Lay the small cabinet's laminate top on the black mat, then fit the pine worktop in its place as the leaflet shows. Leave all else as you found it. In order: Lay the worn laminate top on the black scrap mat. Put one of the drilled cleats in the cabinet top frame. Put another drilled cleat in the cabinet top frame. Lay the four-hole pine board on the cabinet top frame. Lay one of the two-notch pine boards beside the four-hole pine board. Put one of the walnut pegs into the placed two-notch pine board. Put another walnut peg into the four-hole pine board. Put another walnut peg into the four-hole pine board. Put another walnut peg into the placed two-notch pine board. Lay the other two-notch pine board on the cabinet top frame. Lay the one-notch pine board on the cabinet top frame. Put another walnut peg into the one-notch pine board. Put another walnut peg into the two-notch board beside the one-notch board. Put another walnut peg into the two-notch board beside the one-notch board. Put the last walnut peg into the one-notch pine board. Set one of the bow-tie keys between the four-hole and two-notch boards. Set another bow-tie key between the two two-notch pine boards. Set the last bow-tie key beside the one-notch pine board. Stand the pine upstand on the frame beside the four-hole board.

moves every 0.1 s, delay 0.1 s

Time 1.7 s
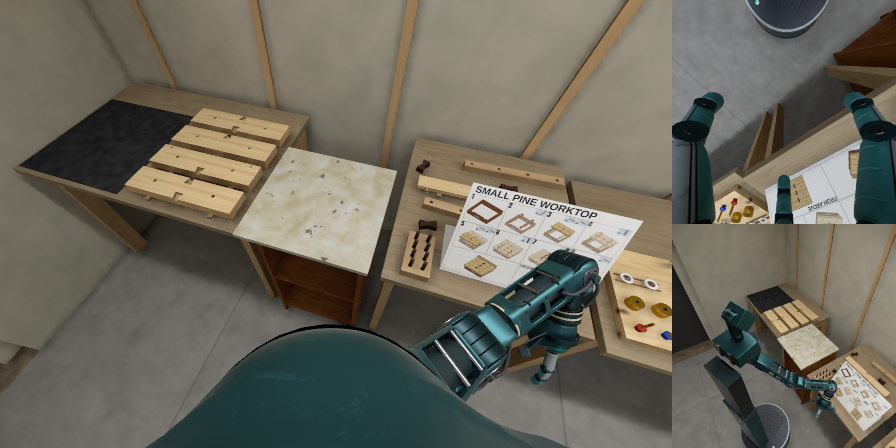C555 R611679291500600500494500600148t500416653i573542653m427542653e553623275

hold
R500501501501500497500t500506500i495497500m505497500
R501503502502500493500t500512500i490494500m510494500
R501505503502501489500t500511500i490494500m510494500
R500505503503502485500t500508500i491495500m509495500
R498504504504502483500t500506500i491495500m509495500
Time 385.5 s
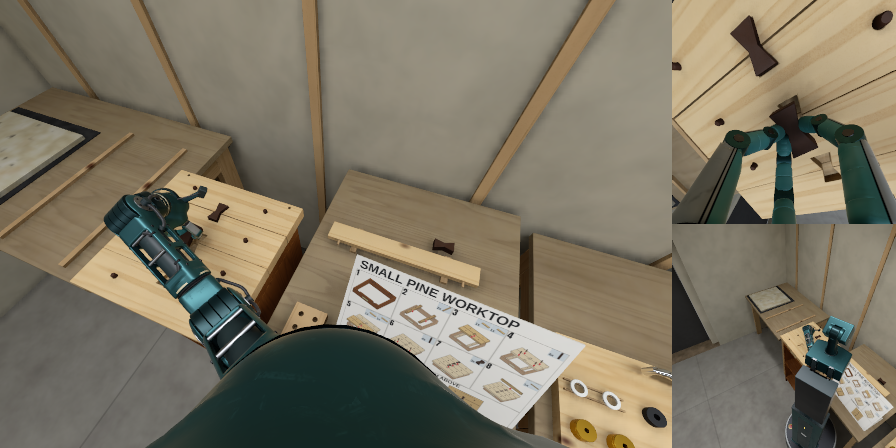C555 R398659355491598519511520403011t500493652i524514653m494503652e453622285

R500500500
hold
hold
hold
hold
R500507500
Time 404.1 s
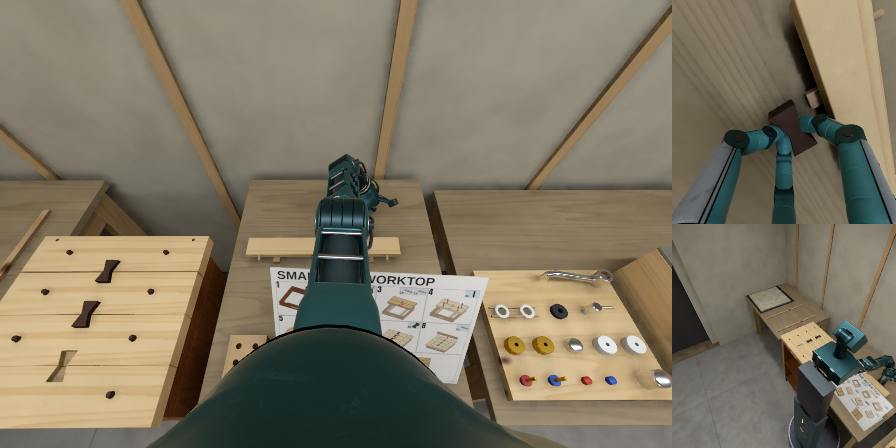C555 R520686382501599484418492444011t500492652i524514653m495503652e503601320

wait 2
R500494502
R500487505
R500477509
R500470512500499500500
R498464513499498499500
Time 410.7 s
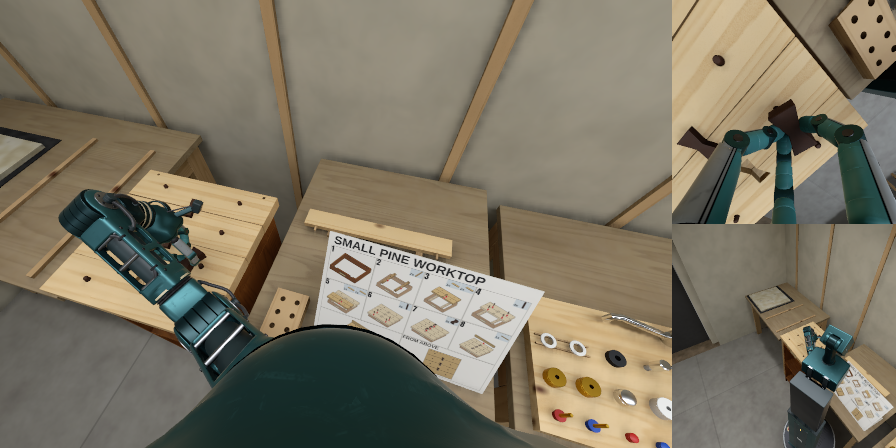C555 R409650331513599492497492400011t500492652i524514653m495503652e448620282

B518501524
R501497495
R502497496
R502498499
hold
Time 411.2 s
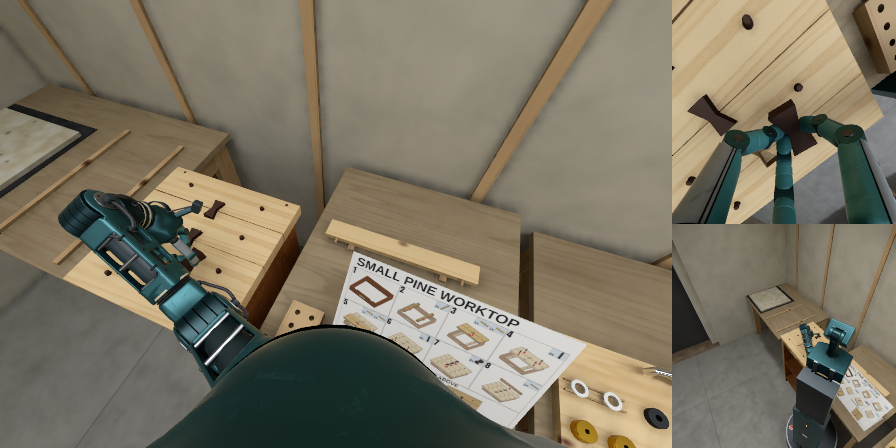C555 R410650332513599492497492400011t500492652i524514653m495503652e449620283

hold
hold
hold
hold
hold
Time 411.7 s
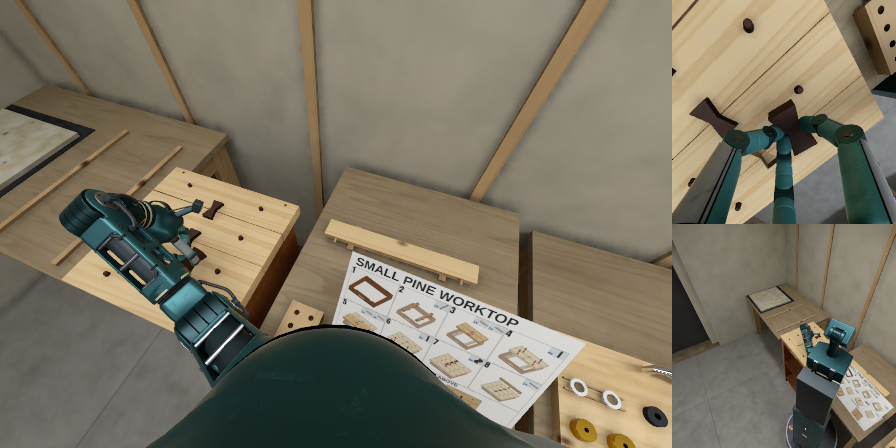C555 R410651331513599492497492400011t500492652i524514653m495503652e449620282

R498500501
R490502500500498503500
R479503498500496505500
R468505497501495508500
R460505497501493510500
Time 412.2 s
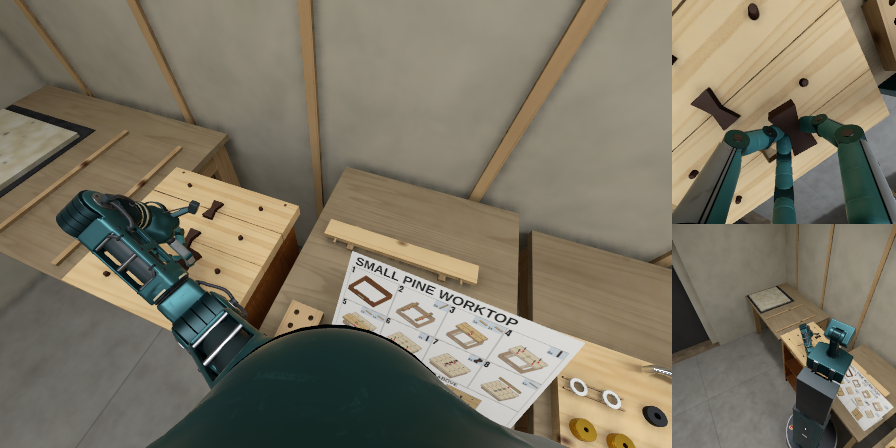C555 R405651331510599492500492400011t500492652i524514653m495503652e448620282

R462507497501493510500
R469507498501494510500
R480507498500496507500
R489506499500497505500
R495505500
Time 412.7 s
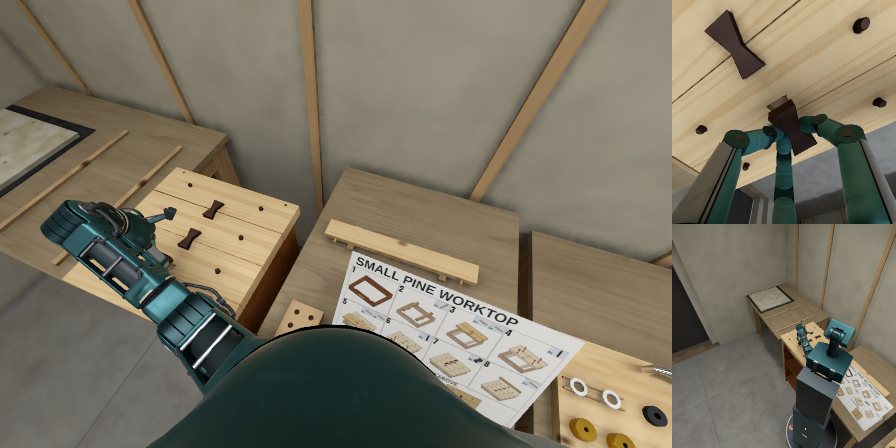C555 R387655330495600494512494401011t500492652i524514653m495503652e445617281

R499504500
R500502500500500501500
hold
hold
hold
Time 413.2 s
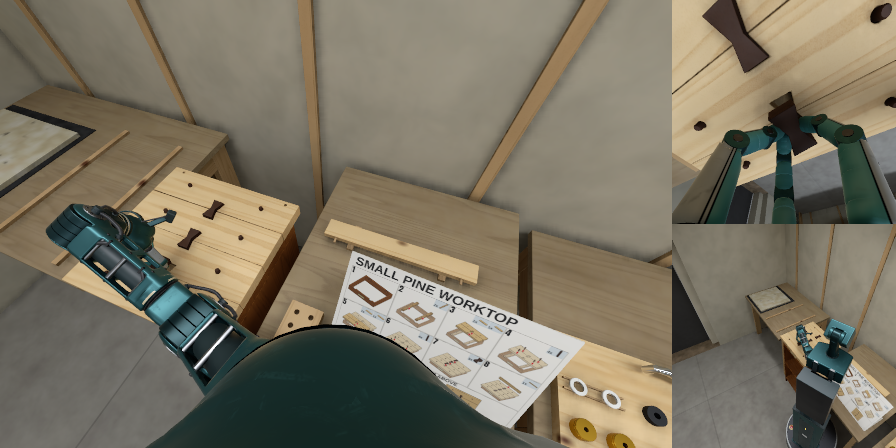C555 R386657330492599494514495401011t500492652i524514653m495503652e445618281

R499507500500500501500
R499513501
R500513501501499501500
R500508502
R500504502502500500500
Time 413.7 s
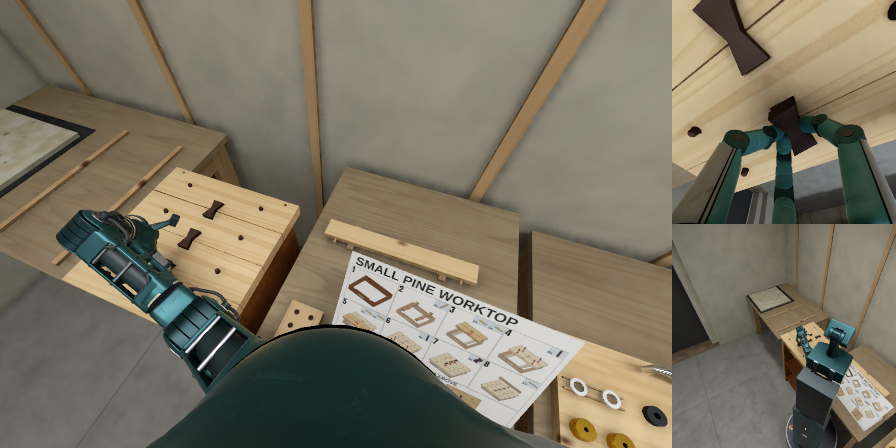C555 R385661330490599494515496401011t500492652i524514653m495503652e446619280

R501501501503500499500
R501500500503500499500
R500501500503500499500
R500501500503500499500
R501501500503500499500
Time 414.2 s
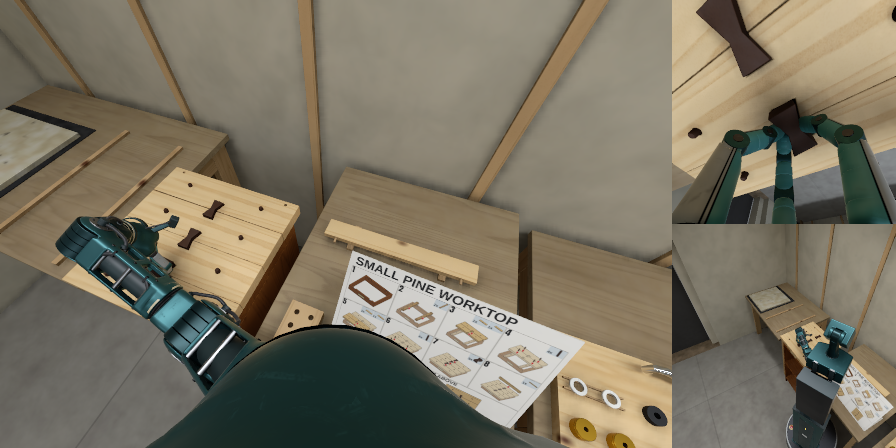C555 R385662331492600499515500401011t500492652i524514653m495503652e446620279

R502500499502500499500
R502501499501500499500
R502501499501500498500
R502500499500500498500
R501500500499500497500
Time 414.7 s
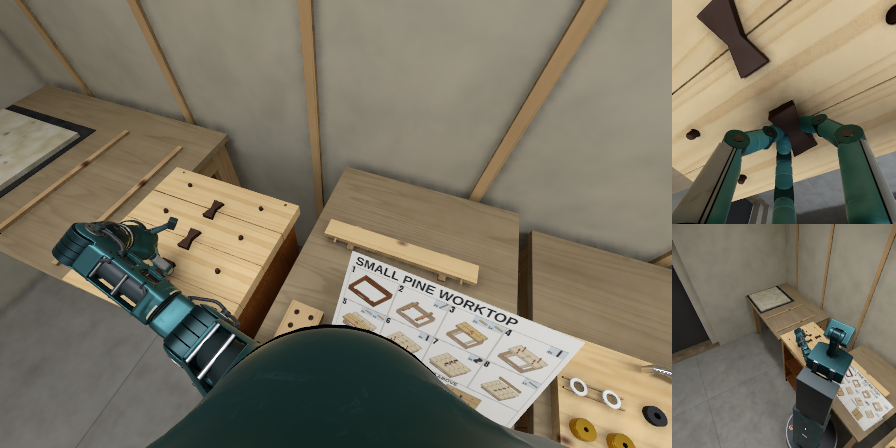C555 R386662330494600502514503401011t500492652i524514653m495503652e446621277

R500501500498500497500
R500501500498500496500
R501501500499500496500
R501501500499500496500
R500501500499500496500
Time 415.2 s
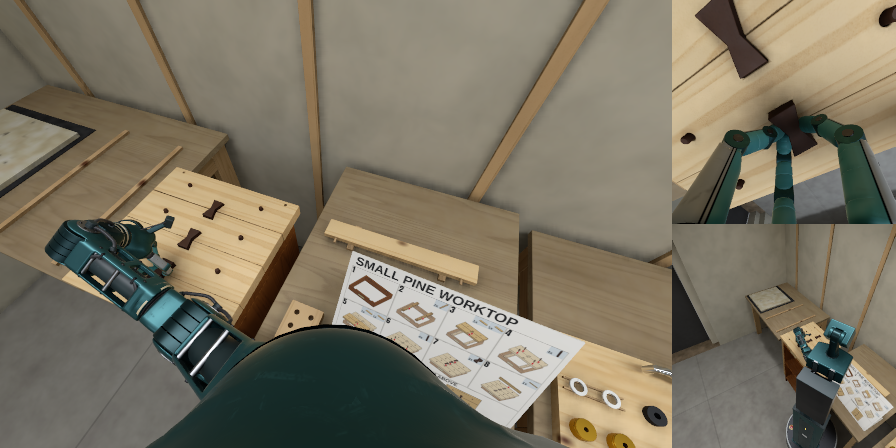C555 R386663330500600500514500401011t500492652i524514653m495503652e444618278

R500501501499500496500
R501501501498500497500
R501501500498500497500
R500501500499500496500
R500501500499500496500
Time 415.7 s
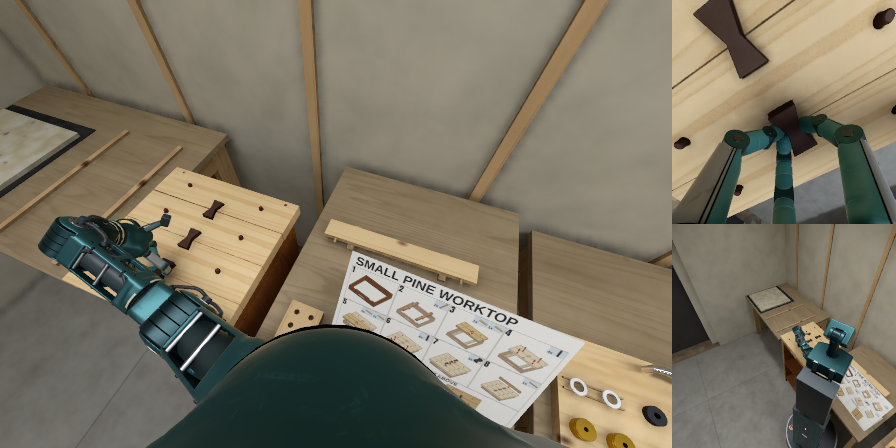C555 R386663330507600497514496401011t500492652i524514653m495503652e441613280

R500501500499500497500
R500501500499500498500
R499502500
hold
hold
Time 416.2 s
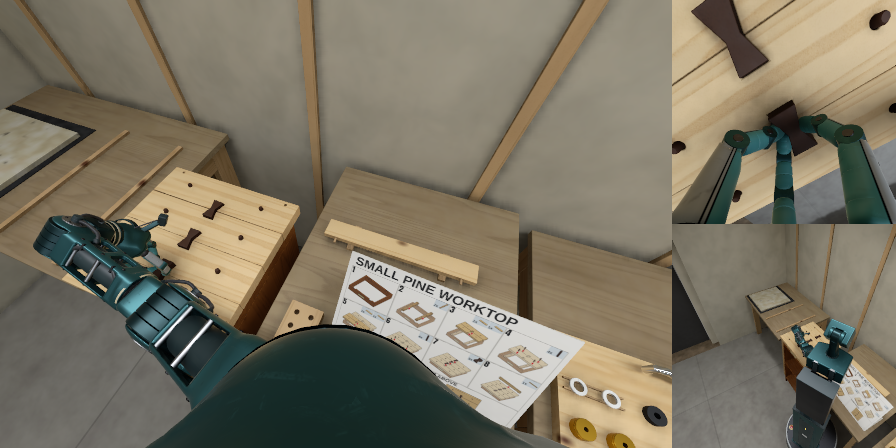C555 R385664330511599495514494401011t500492652i524514653m495503652e438609281

Ri488493495m511494493
R500500500500500499500t500500498i492495496m503498496
Rt500486501i499500499m488507500
Rt500480500i504503500m479512500
Rt500482500i505503500m476514501
Rt500481500i505503500m481511500
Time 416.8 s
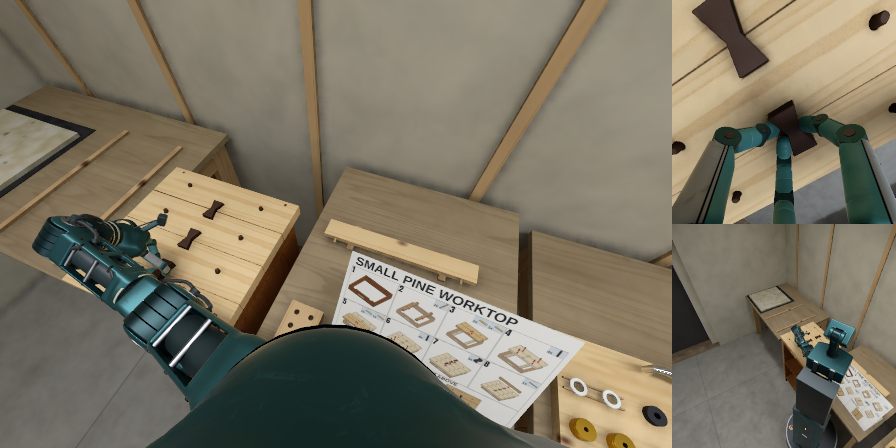C555 R385664330512599495514494401026t500481652i525514652m486508652e437608281

Rt500485500i502501500m492505500
Rt500489500m499501500
Rt500494501m501500501
Rt500498501
Rt500500501
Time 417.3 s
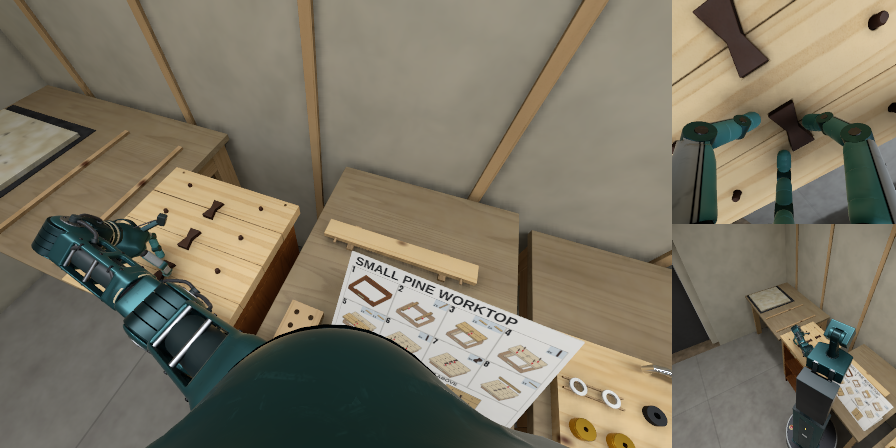C555 R385663330511599495514494401055t500460652i529517652m471517652e437608281

Rt500502501
Rt500503501
Rt500504500
R500500500t500504500m501500500
R500492499t500505500
R500483499
R500481500
R501485500t500498500i502501500m497501500
